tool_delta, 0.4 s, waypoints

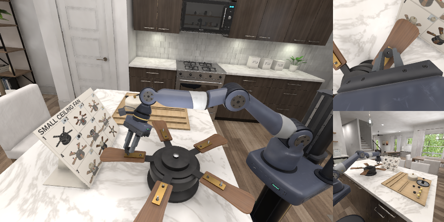R -118 458 519, -30 88 -36, -76 1 65, 26. Base. Camera 614, 3 47 88, 100 -7 0

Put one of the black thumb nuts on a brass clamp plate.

R497500505500500500490 B500500500
